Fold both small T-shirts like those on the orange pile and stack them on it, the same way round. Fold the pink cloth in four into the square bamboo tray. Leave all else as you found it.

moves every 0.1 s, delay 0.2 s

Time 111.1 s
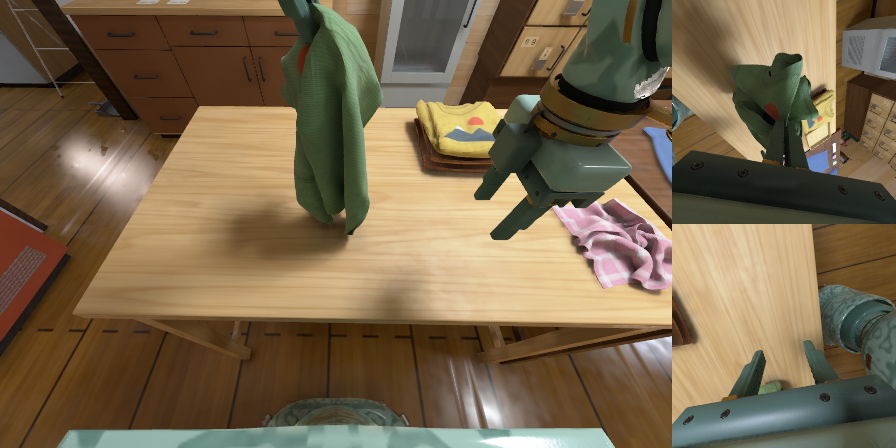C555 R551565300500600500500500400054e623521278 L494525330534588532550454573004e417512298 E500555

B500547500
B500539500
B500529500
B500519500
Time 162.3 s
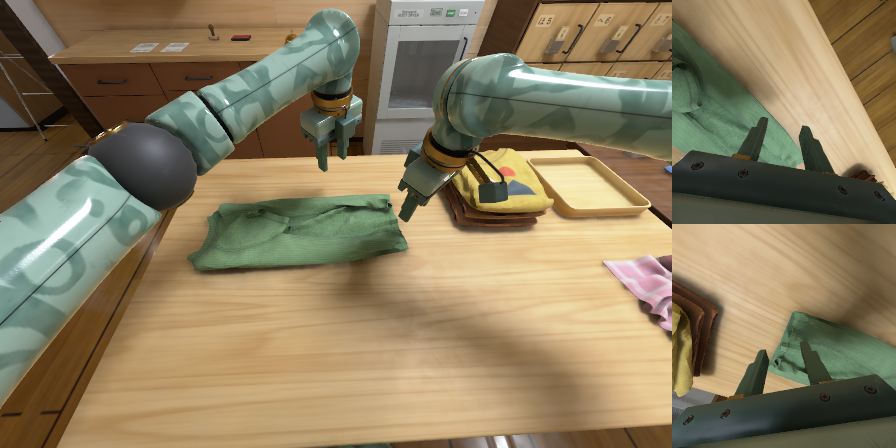C550 R536585330496599516425507434044e604529291 L498582363499599513576492565044e449541304 E500550

R496504493503516503500 L523505494502515502500
R495506493503516504500 L525508493502516503500
R496508494503516505500 L527511492502516503500
R496510494503516505500 L530514492503516503500
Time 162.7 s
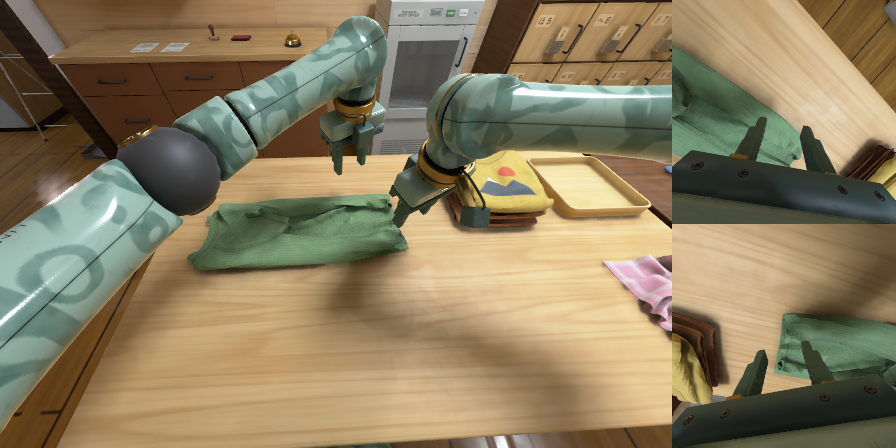C550 R534586328498597523412509454047e604527291 L508584360499599515588494547047e457542303 E500550

R496512495502515505500 L531516492503516503500
R496512496502515505500 L531517491502516503500
R498510497502513504500 L526514492502513503500
R498507498502509503500 L519510494502509502500
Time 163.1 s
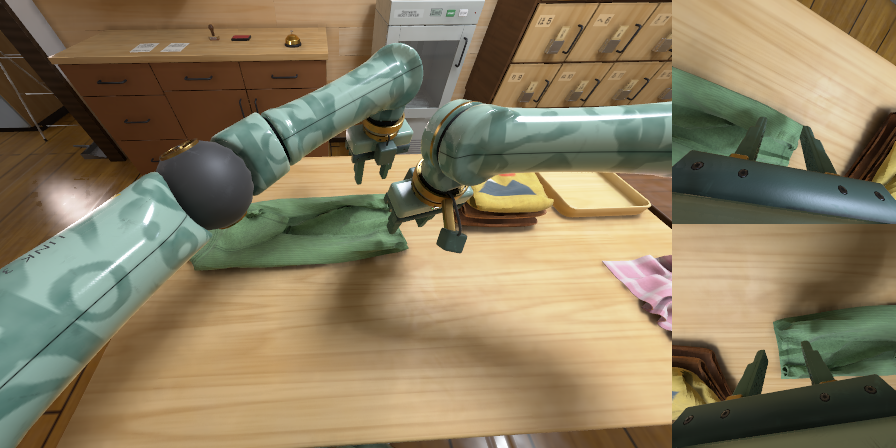C550 R532590325497596528403504475047e604528291 L520589357498598518597497525047e467544300 E500550

R499503498501504502500 L510505497
hold
L500500500500500500500
hold
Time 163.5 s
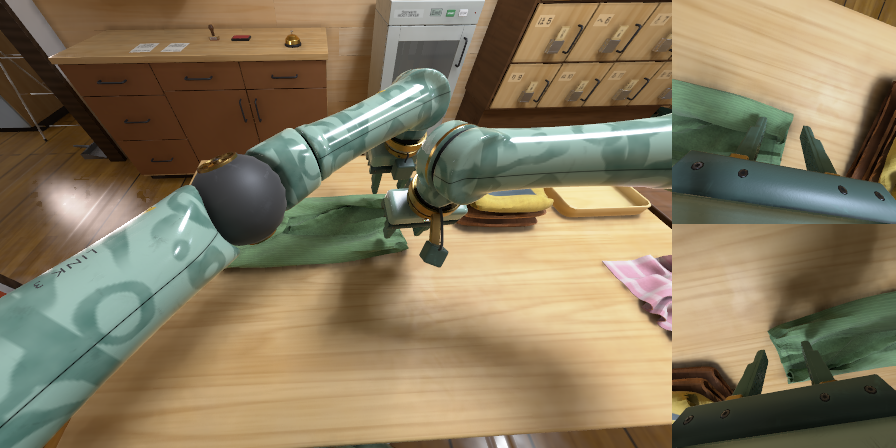C550 R532593325496595531401500489047e604530292 L528594355497598521599500511047e475545296 E500550

hold
R500503500 L500502500501500500500
R500507500501501501500 L500506500502500501500
R500511500502501503500 L500511500502500502500
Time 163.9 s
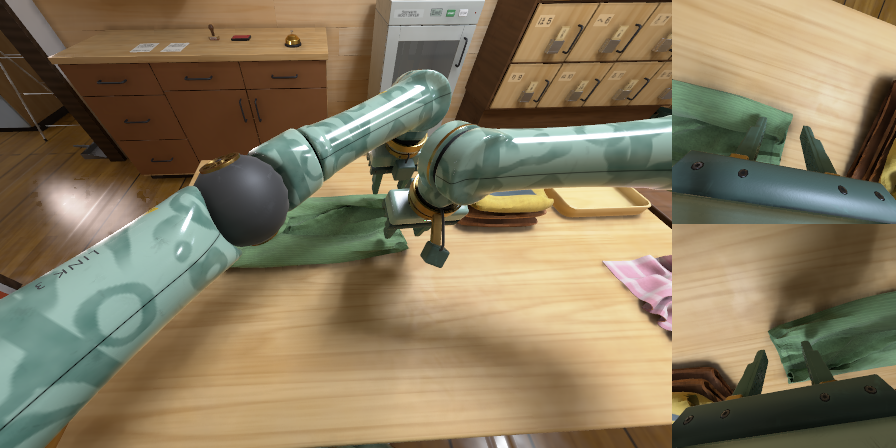C550 R532593325496595531401500489047e604530291 L528594355497598520599500511047e476544296 E500550

R500513500503500504500 L500514499502500502500
R501515500503500503500 L500515499503500503500
R501514500503500503500 L500515500503500503500
R500511500503500503500 L500512500503500502500
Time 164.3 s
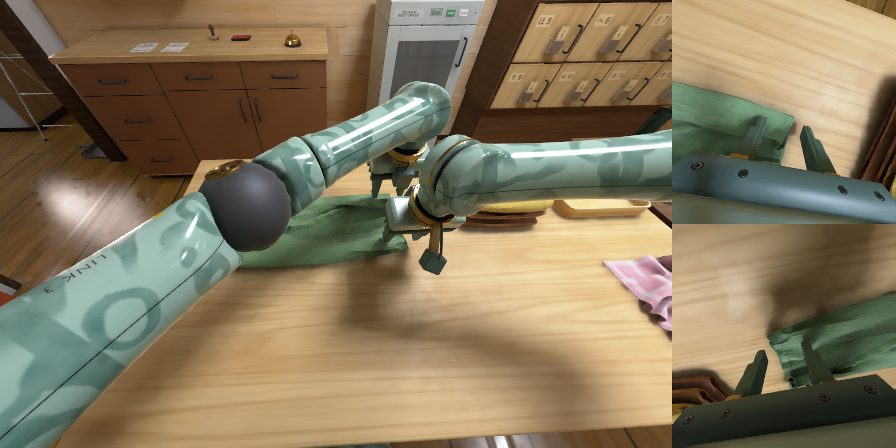C550 R532598325493594533401497489047e605534291 L528598355495597523599502511047e476547295 E500550

R500508500 L500508500
R500505500501500501500
L500504500500500500500
hold
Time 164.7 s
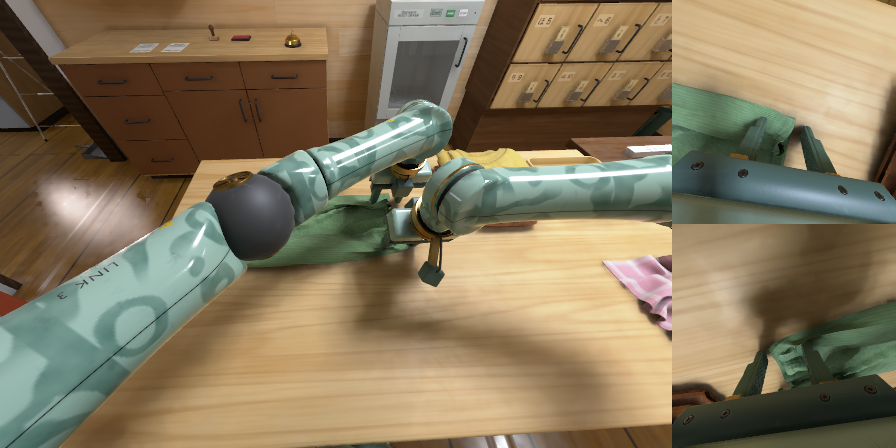C550 R532603325490593536401493489047e607539290 L528603356492596527599505511048e477549295 E500550

L500504500
hold
R500502500499500501493 L499504500499500499493
R499502500
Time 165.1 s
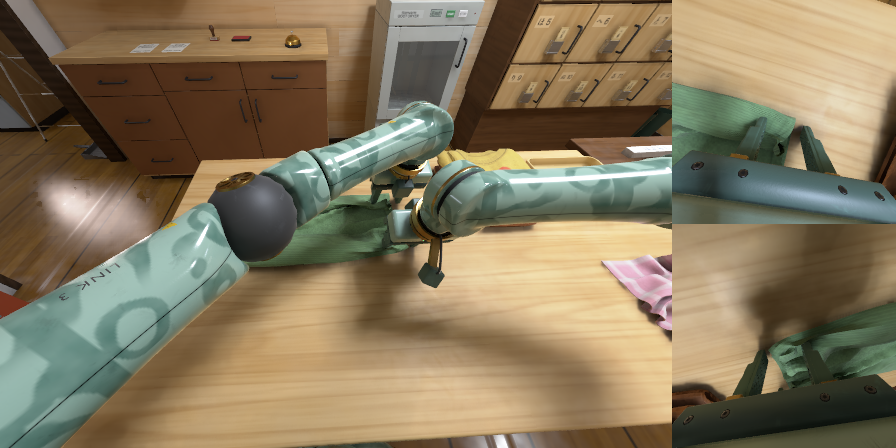C550 R532603325490592537401494489047e607539290 L528603356491596527599506511047e477549294 E500550

R498502500500500501491 L499504500500500499494
R496502500 L498504500
R496502500500500500490 L498504500500500499490
R496502500499500500490 L498504500499500499490
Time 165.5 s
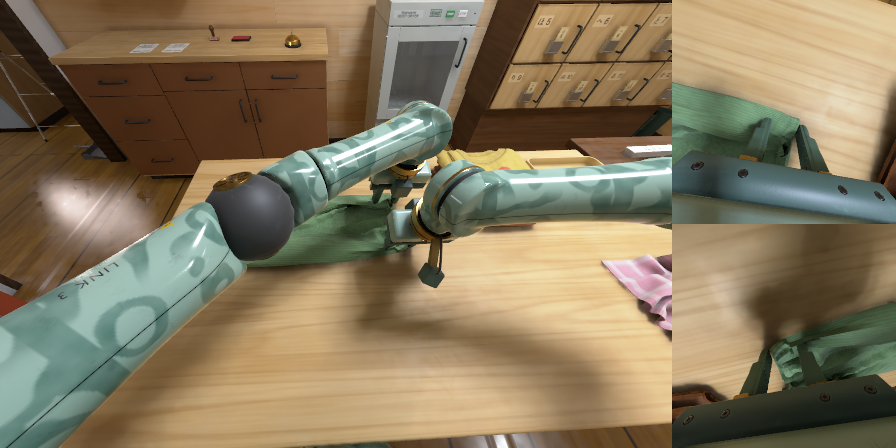C550 R532603325490592537401493489036e607539290 L527603356491596528599506511035e476549295 E500550

R498501500499500500496 L498504500499500499495e495500503
R498501500 L497504500e494500503
R497501500500500500492 L497504500500500499493e494502504
R497501500
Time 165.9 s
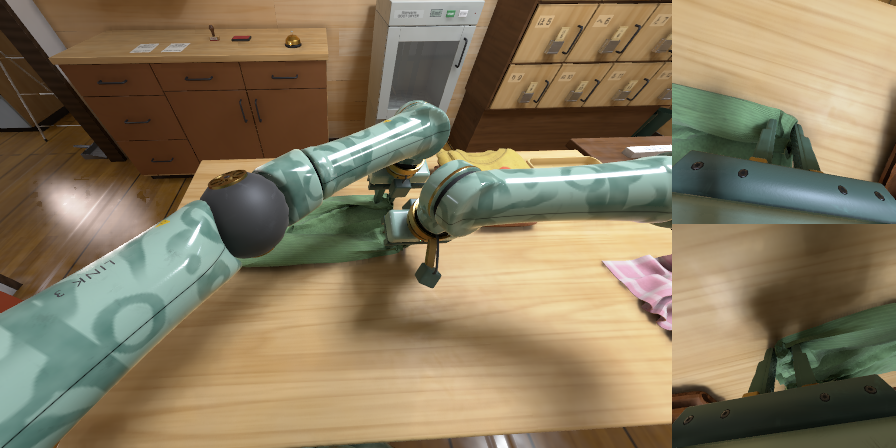C550 R531603325490593537401493489022e606539290 L527603356491596527599506510022e475549296 E500550

R498502500500500500496 L498504500500499499495
R498501500 L497504500
R498501500500500500494 L497504500499500500494
R498502500500500500495 L497504500
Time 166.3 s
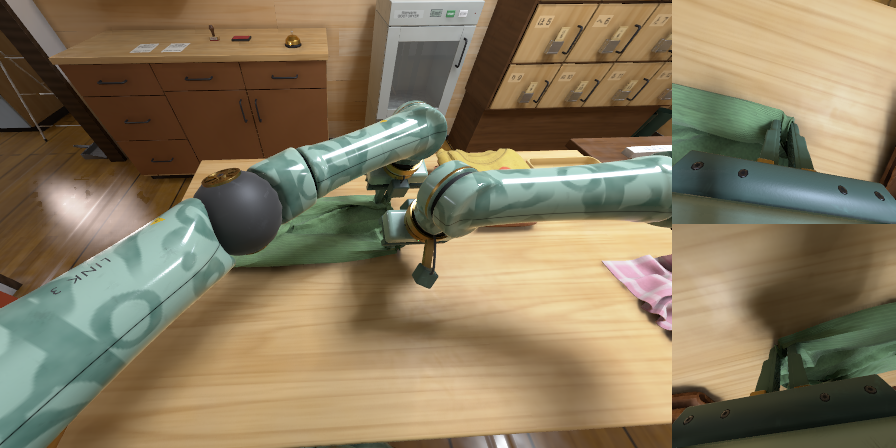C550 R530603325489592537401493489011e606539291 L526603356492596528599505511011e473550297 E500550

R498502500 L497504500
R497502500 L497504500
L497504500
R499502500499500499490 L497504500500500500490
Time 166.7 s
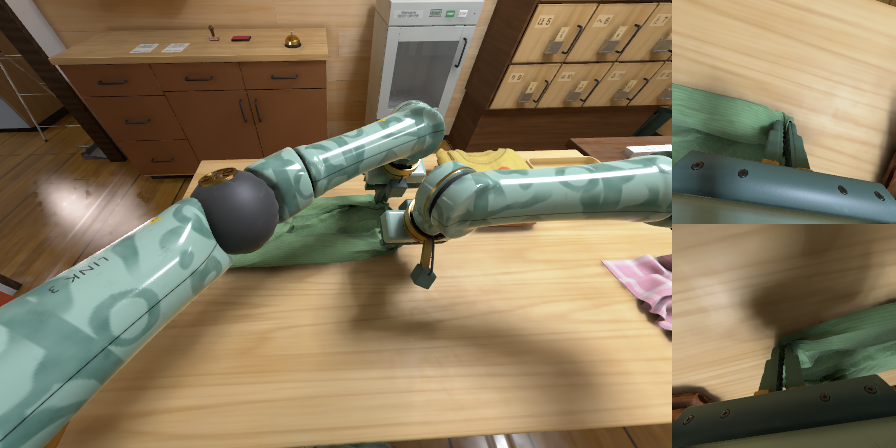C550 R529603325489592537401493489005e605539291 L525603355492596527599506511006e472550297 E500550

hold
hold
hold
hold
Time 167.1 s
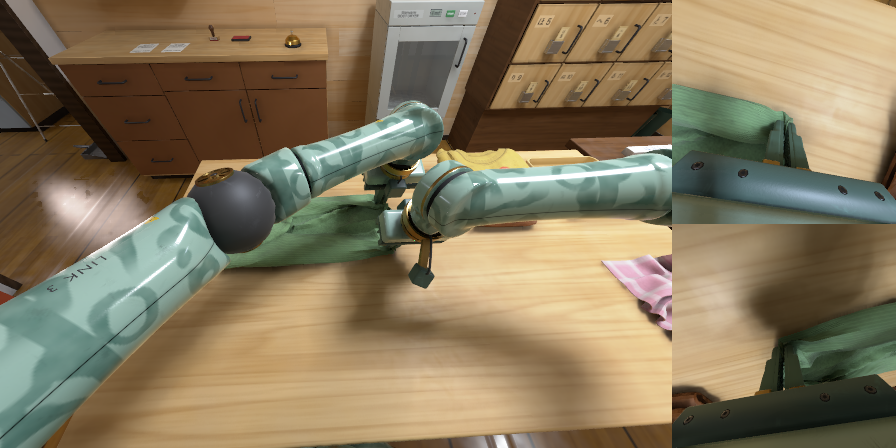C550 R528603325490592537401493489004e604539292 L525603355492596528599505510004e471550298 E500550

hold
R498495500 L496497500
R496487499 L494489500
R492478499500500501500 L492479500
R490472498 L491472498
R488471498500500501500 L488470497499500499500
R485472498499500501500 L485472498
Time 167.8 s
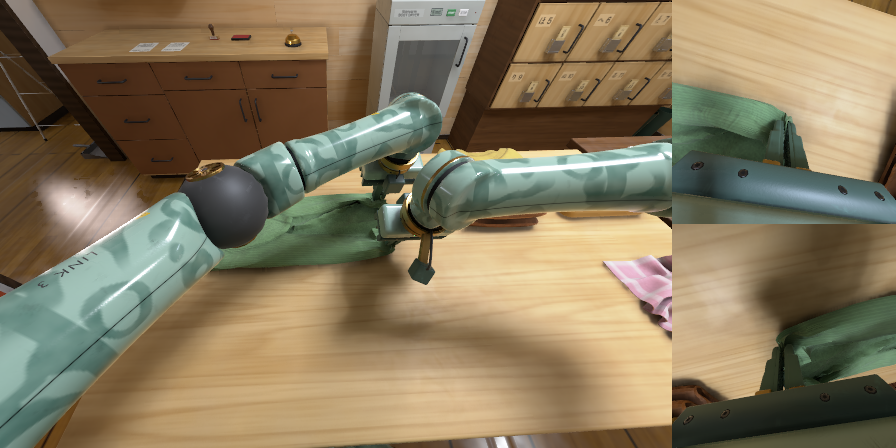C550 R527598324489592537401493489004e604536292 L523599355492596527599505510004e468549298 E500550

R482473498499500501500 L483472498
R481473497499500501500 L481473497
R479475496500500502500 L479474497
R478476497 L478476497499501500500
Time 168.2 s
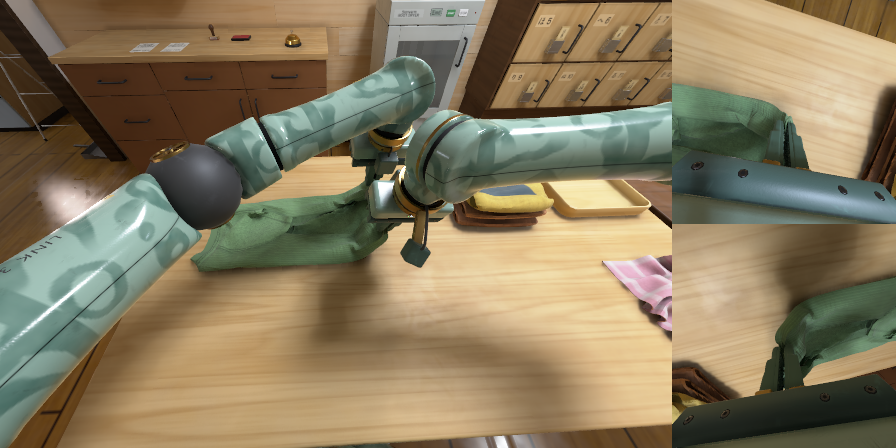C550 R521586324488593536401491490004e599528294 L517587354493596526599505510004e460544302 E500550

R476478497499501502500 L476478497
R474479496499500502500 L474480496e472487504
R472482496499500502500 L473481496499500499500
R471483496500500503500 L472483496
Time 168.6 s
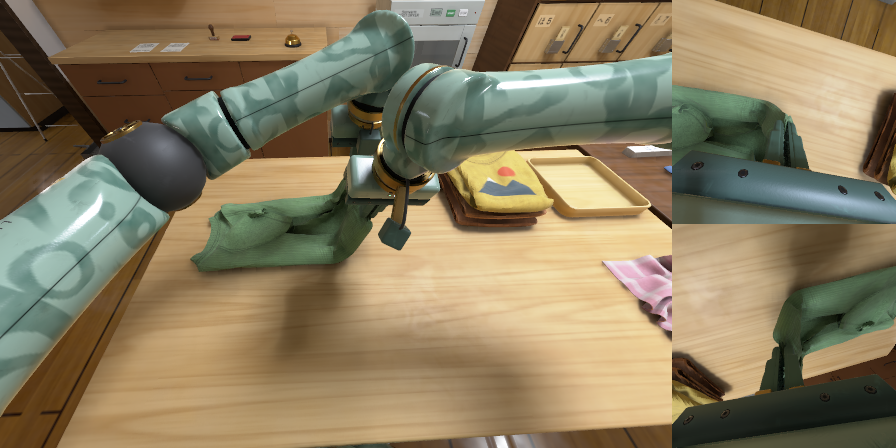C550 R512576323486592535401488490004e592520296 L508577353493596526599504509004e450540304 E500550

R470485496499501503500 L471485497
R470488496499500503500 L470488496499500500500
R469490496499500503500 L469490496499501500500
R468492496 L469492496499501499500
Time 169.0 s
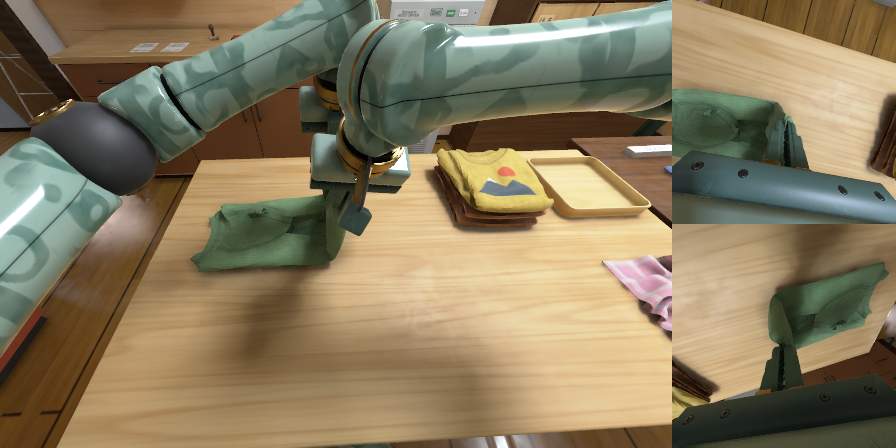C550 R500569321483592534402485491004e582515299 L497570352494597525600504509004e438536305 E500550

R467495496500501503500 L468494496
R467497495500501503500 L468497496
R468500495499500503500 L468500496499500500500
R468502496499500503500 L469502495
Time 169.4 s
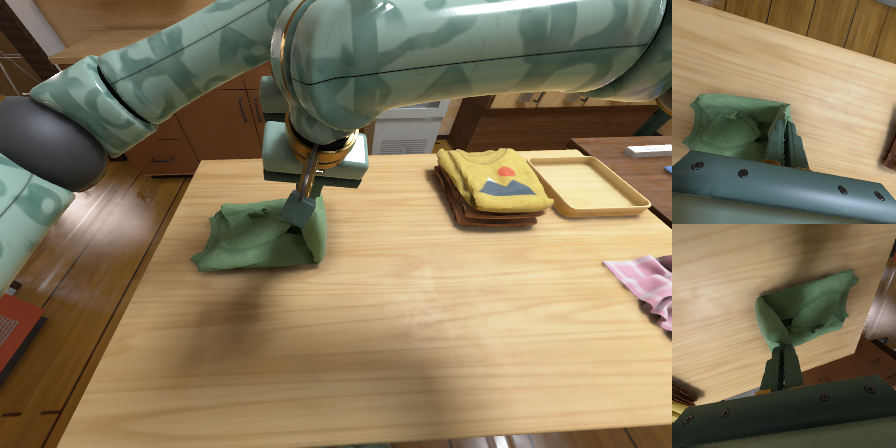C550 R487566320480592534402482491004e570512300 L484567350496597524600502508004e425534304 E500550

R468505496499500503500 L469505496499501499500
R468507495499500503500 L470507496
R470509495500501503500 L470509496
R471511496500501503500 L471511496499500500500
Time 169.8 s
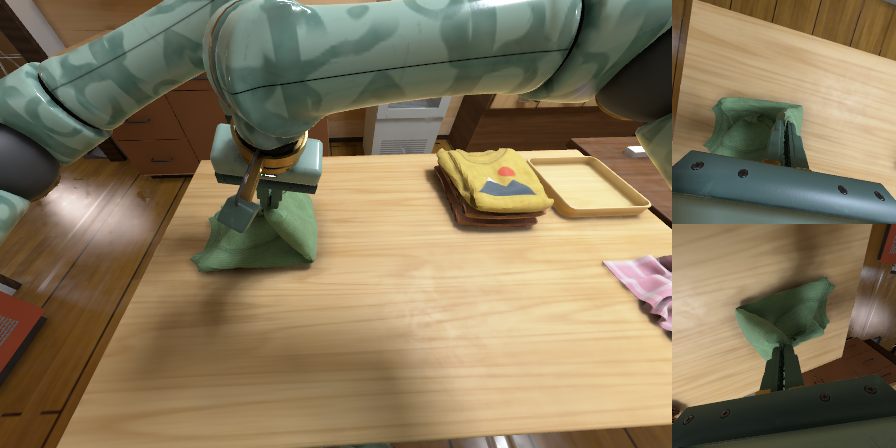C550 R473567318477592532403478492004e559513301 L471567348496597523600502507004e413536301 E500550

R472513496499500503500 L473514496
R473516497 L474516497
R475518497500500502500e478518500 L475518497499500500500
R477519496500501503500 L477519497
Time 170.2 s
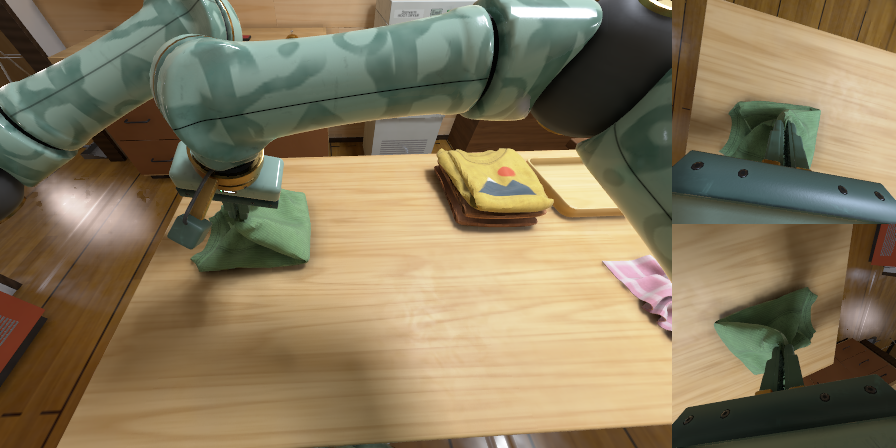C550 R461572317474591531404474493004e548517302 L459572347497597522600501507004e403541296 E500550

R479521496 L479521497499501499500
R480522497500500502500 L481523497e487522487
R482524498500500502500 L482525497
R484525498 L484525498
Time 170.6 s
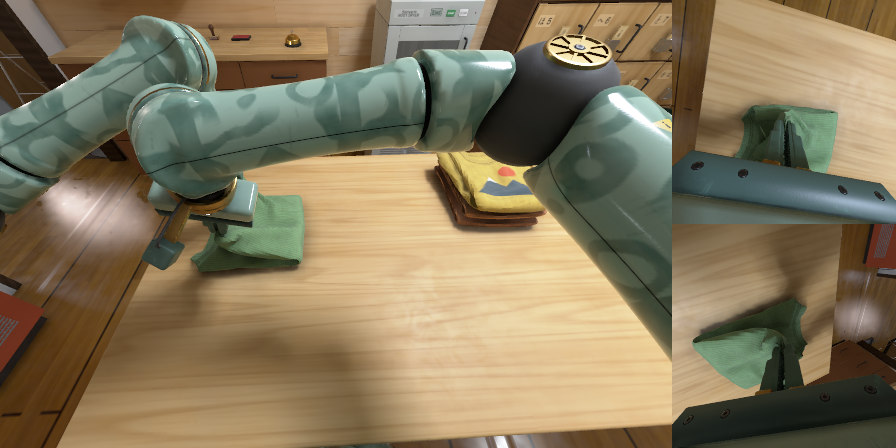C550 R451580316471591531404472494004e539524301 L449580346498598521600501506004e396547291 E500550

R487526497499500502500 L487526498
R489526498 L489526498
R492523498 L492523499
R495518498 L495518499
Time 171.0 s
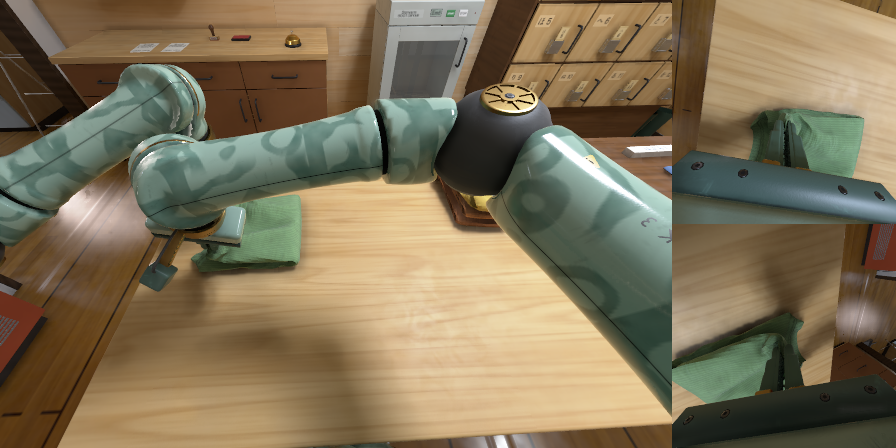C550 R444591315470590531405470494004e533532300 L442591345499598521600500506004e392556286 E500550

R497509499 L498510499
R499503500
hold
hold
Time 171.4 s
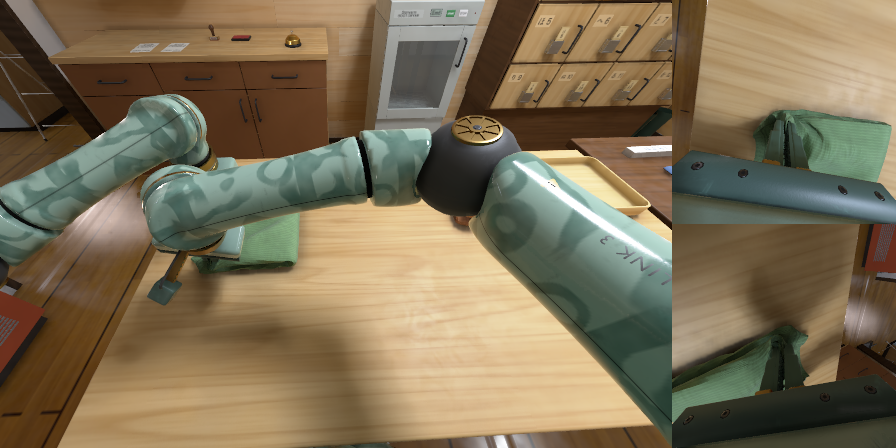C550 R441599315469590530405469494004e530537299 L440599345498598521600500506004e390560284 E500550

hold
hold
hold
hold
hold
hold
hold
hold
R500500499
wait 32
R497499499500500502510 L497500500500500500510
R494499499500501504522 L493500499500500500522
R492499499500501505500 L491499499
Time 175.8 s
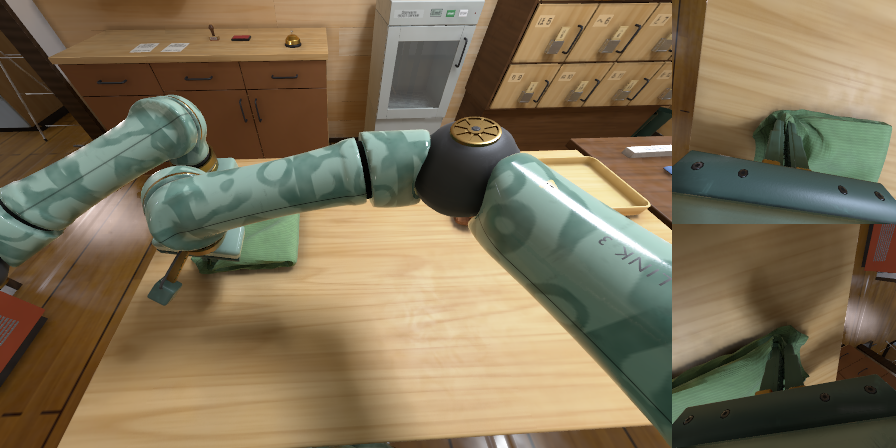C550 R441599315469590530405469494004e530537299 L440599345498598521600500506004e390560284 E500550

R492498499500500505500 L492497499
R492495499499500505500 L493495499
R493493500500500505500 L493493499
R494490499500500505500 L494490499
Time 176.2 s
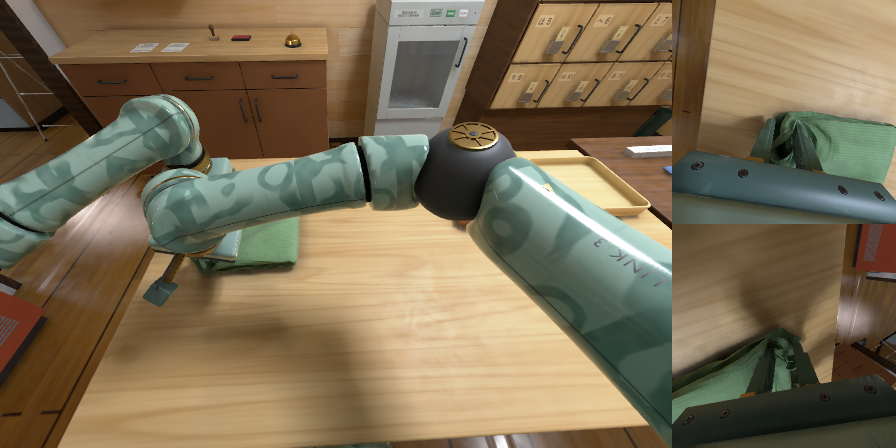C550 R438599314464588530407464495026e530539299 L437599345499598521600500506026e389560282 E500550

R495486499500500505500 L495486499
R497481499 L496481499
R499477499500500501503 L499477499500500500503
R505473500500500498500 L506474500500500500503
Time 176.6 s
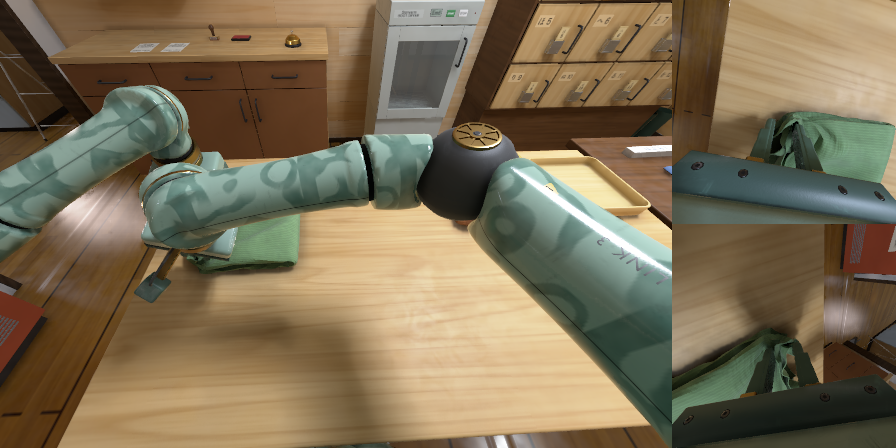C550 R436595314458586530410457495026e531539300 L434595344499598521600500506026e387558281 E500550

R513474501500500496500 L514474500
R523484502499499493500 L523483502498501500500
R530496502497499490505 L530494503495501500505
R533502503496500488500 L534501504494501500500
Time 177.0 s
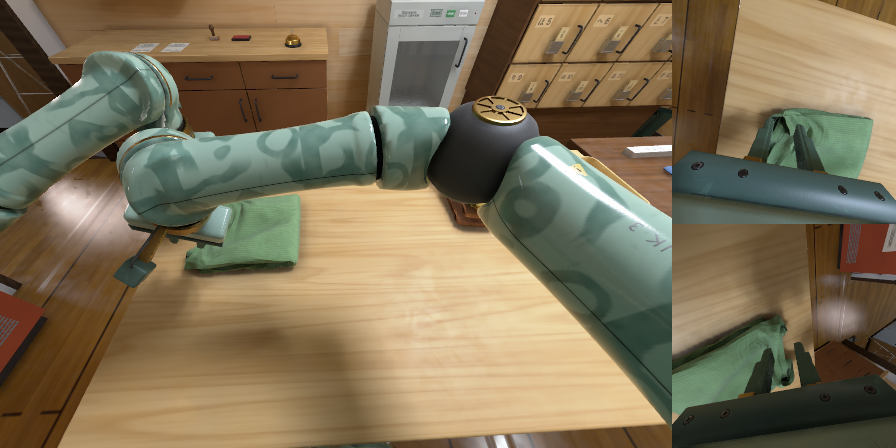C550 R438585314459586530409459495029e533532300 L436585345499598521600500506029e388552284 E500550

R533503503496500488500 L534502504494500500500
R534502503497500488500 L534501503494501499500
R534502503497500488505 L534501503494501499505
R534502503496500488500 L534502503495501499500
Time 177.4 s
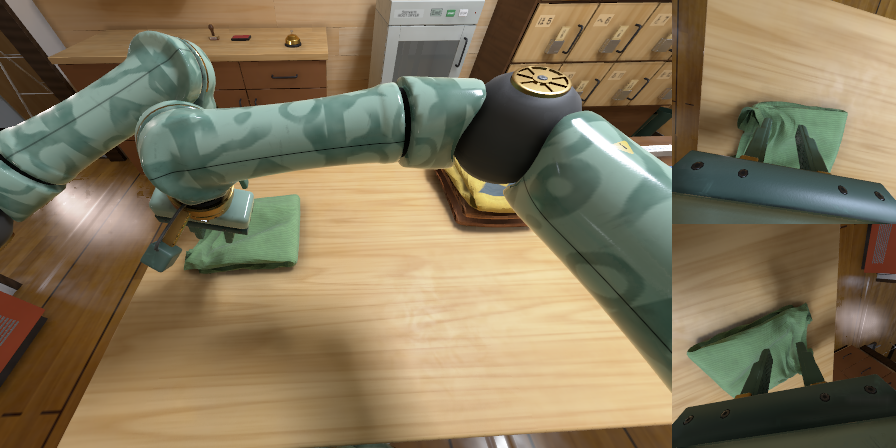C550 R451584316472593526404472496034e538528301 L449584346499599513600501505034e398549292 E500550

R533502502496500488503 L534501503495501500503
R533502503496500488500 L534501503495501500500
R531502502496500488500 L532501503495500500500
R520501502 L520501501497500499500
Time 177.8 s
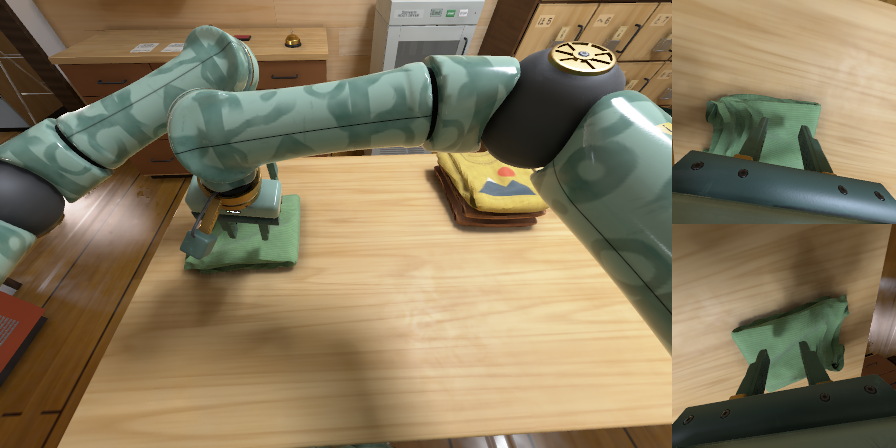C550 R465585317488597521401488497042e543524302 L463585348500600505600500503042e410547299 E500550

R508500500499500497500 L507500500
L500499499
L500499499500500500500
hold
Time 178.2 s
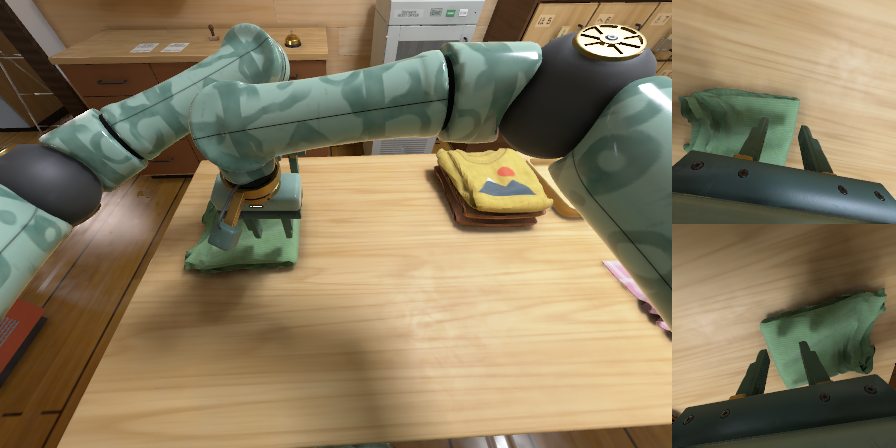C550 R473585318498599517400499497042e546522302 L472586349500600500600500503042e419546302 E500550

hold
R502502499500499501500 L502503500500500501500
R505506499499499502497 L504507501499499502497
R509511498497498503500 L507512501498498504500
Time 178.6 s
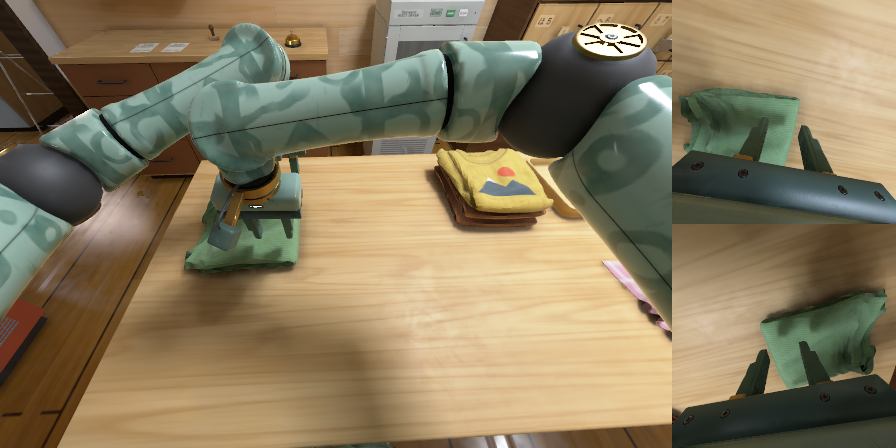C550 R473585318499599517400499497042e546522302 L472586349500600500600500503042e419545302 E500550

R510514498496498504500 L507515501497498505500
R509516498495497505500 L507517500497498505500
R507516498495498505500 L505517500498497505500
R504517498497498503500 L502517500499498504500
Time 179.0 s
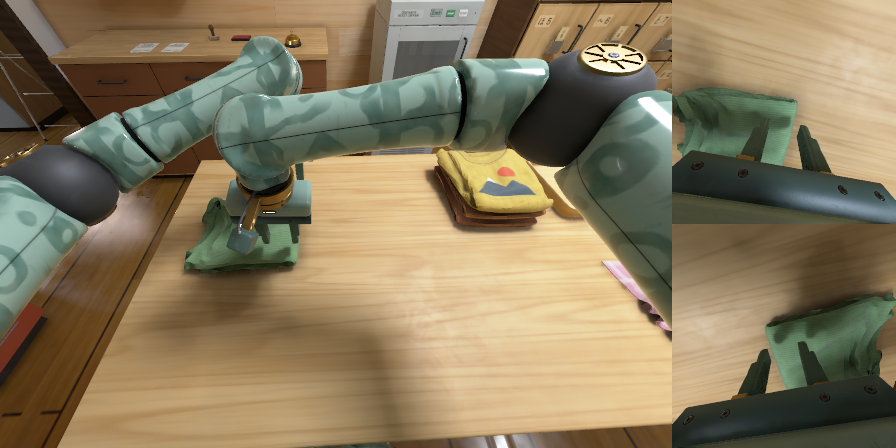C550 R476590317494599514400495495039e551526304 L474590349495600497600505505039e424547303 E500550

R501517499498499502500 L501517499499499502500
R499518499 L499518499
R500518500 L500518499
R500515499 L500515500
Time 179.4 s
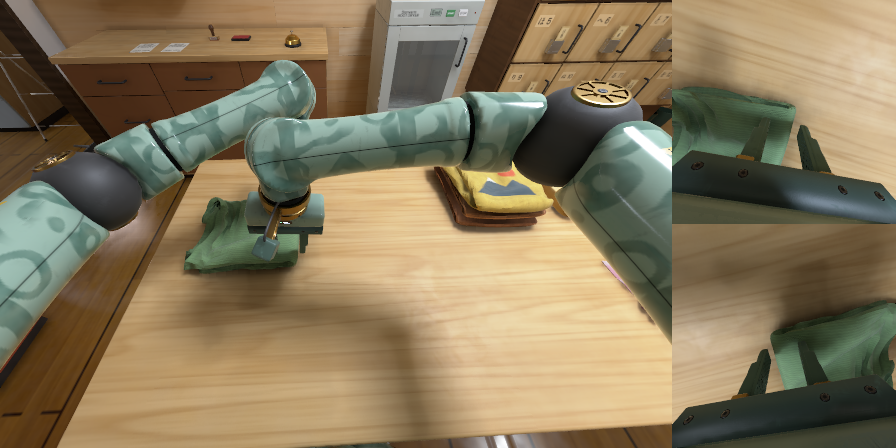C550 R478597317489599508401490492039e556533305 L475597350490599494599511507039e428549303 E500550

R500511499 L500511500
R500506499 L500506500
hold
hold
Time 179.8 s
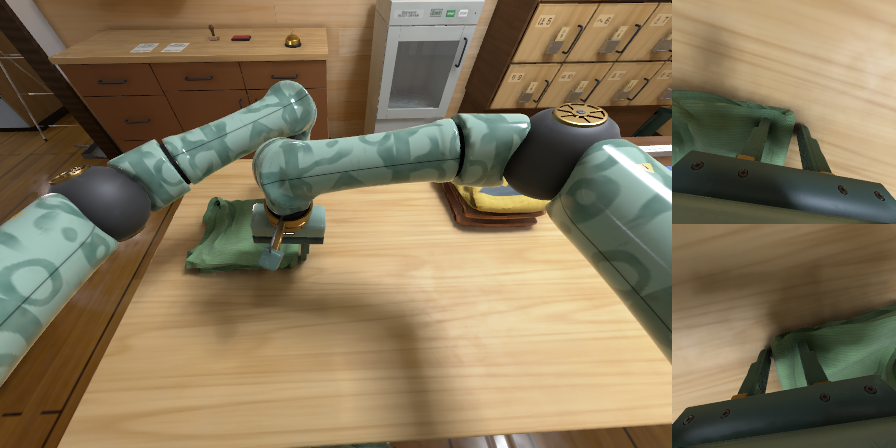C550 R478603317489599508401489493039e556537305 L475603350490599494599511508039e429553303 E500550

hold
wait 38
R500503500500500499494 L499504499500500499494
R499503500500500499489 L498504499500500499489
R498503500
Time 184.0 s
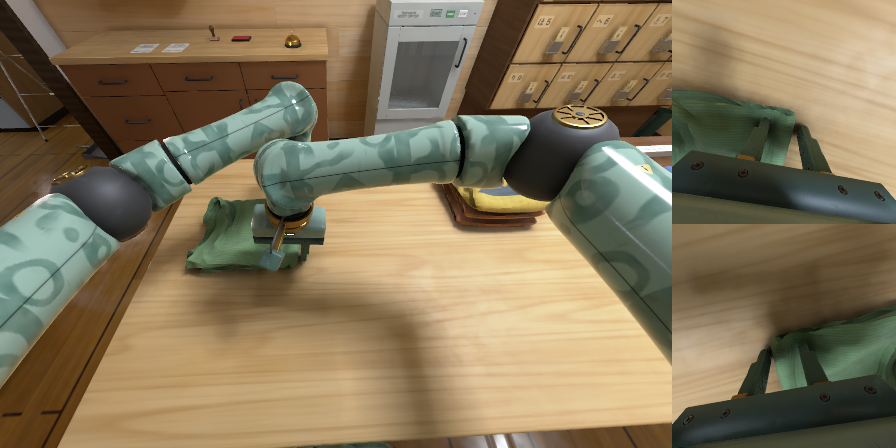C550 R478603317488599508401489493039e556537305 L475604350489599494599511508040e429553303 E500550

R498503499500500499485 L499504500500500499492
R498503499
R499504500500500499490 L498505500499500499495
R499503500 L498504499
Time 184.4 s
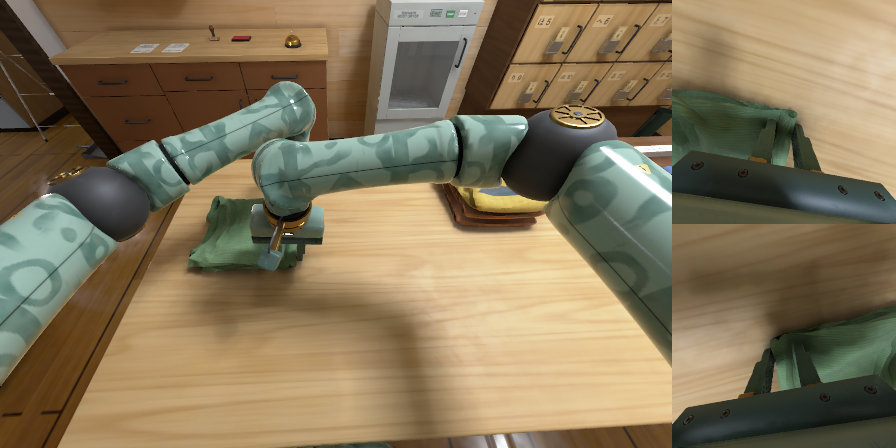C550 R477603317488599508401489493025e555537305 L475603350489599494599511508023e428553303 E500550

R499504500500499499496 L498504499500500500490
R499504500 L497505500
R499504500500500499492 L498505500500500499496
R498504500500500500493 L498505499
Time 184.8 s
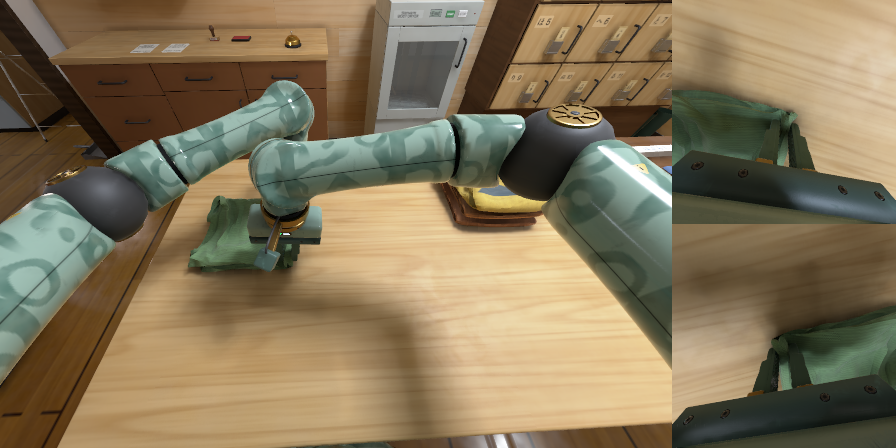C550 R476603317488599508401489492015e554537305 L474603350489599494599511507013e428553303 E500550

R498504500500500500497 L497505499499500500494
R498504500 L497505499499500500494
R498504500 L497504500
R498504500 L496504500
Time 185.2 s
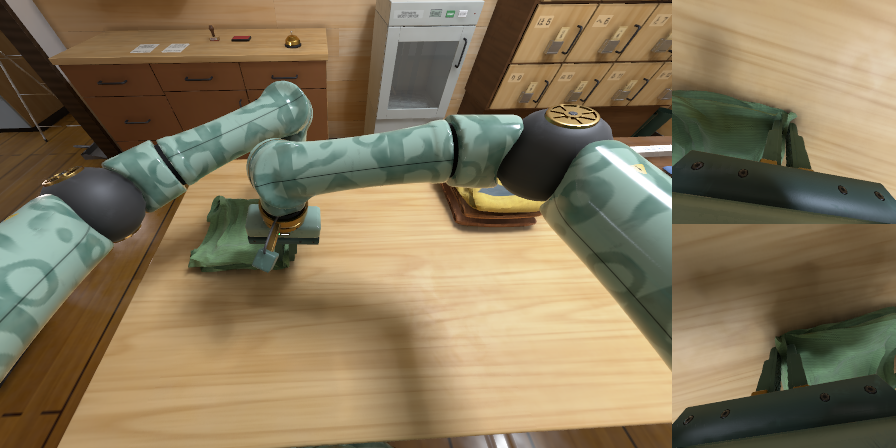C550 R476603317488599508401489492008e554537305 L473603350490599494599511507008e427553303 E500550

R497504500 L496505500
hold
hold
hold
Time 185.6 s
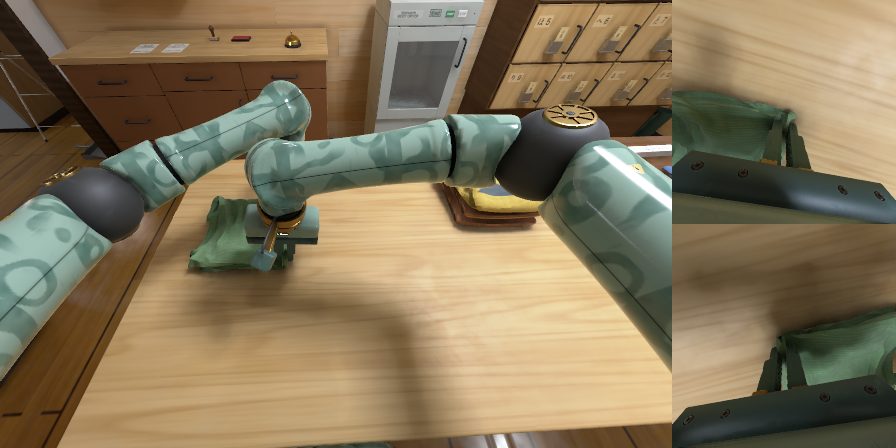C550 R475603317488599508401489492008e553537305 L473603350490599494599510507008e426553303 E500550

hold
R497499500499500499500 L495499500
R495492500 L494492500500500499500
R492483500500500498500 L492482500
R491475499 L492474500501500499500
